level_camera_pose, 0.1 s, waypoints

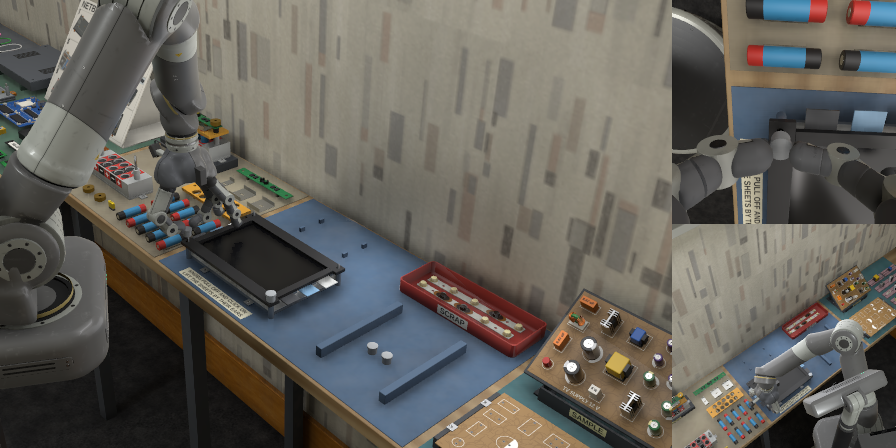R -261 831 1401, 1 100 0, 74 0 68, 11, tips 0 -20 158, 30 94 177, 0 14 160, -30 95 176. Base. Camera 899, 2 50 86, 100 -3 0
R435708600501600500574500568011t500500500i500500500m500500500r500500500 B500500500

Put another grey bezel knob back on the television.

R435708600501600500574500568000t500506497m500490495r500501500
